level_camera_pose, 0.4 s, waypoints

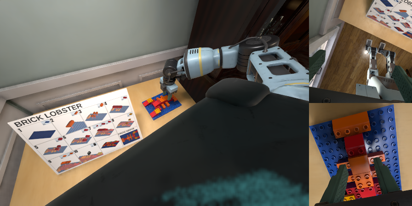R 80 540 451, 0 100 0, 51 0 -86, 43. L -433 -22 -35, 0 100 0, 82 0 58, 110. Base. Head -35 54. Camera 611, 0 81 59, 100 0 0
R520635363500600500551500414043 L392494241500600500582500558110 B500500500 E500500

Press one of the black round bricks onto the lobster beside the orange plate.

R541634357500600501538501407037
